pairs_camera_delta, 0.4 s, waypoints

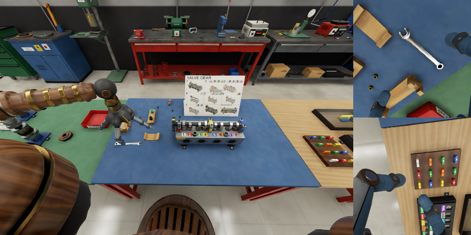R 864 107 483, 0 67 75, 79 -46 41, 39, tips 0 -29 179, 145 0 158, 0 29 178, -140 0 163. L -287 72 687, 0 67 75, 0 75 -67, 144, tips 0 85 179, 146 0 158, 0 -78 179, -146 0 157. Base. Head 10 48. Camera 690, 0 -66 -75

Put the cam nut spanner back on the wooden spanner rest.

R: position x=+0 y=+0 z=+0 rotation rx=-0.1 ry=+0.0 rz=+0.0 grip=-1 thumb thumb_x=+0 thumb_y=+0 thumb_z=+0 index index_x=+0 index_y=+0 index_z=+0 middle middle_x=+0 middle_y=+0 middle_z=+0 ring ring_x=-6 ring_y=+0 ring_z=-6 | L: position x=-8 y=+19 z=+9 rotation rx=+0.0 ry=-0.4 rz=-0.3 grip=-30 thumb thumb_x=+0 thumb_y=-13 thumb_z=+0 index index_x=+0 index_y=+0 index_z=+0 middle middle_x=+0 middle_y=+19 middle_z=+0 ring ring_x=+0 ring_y=+0 ring_z=+0 | base forward=+0 left=+0 turn_left=+0.0
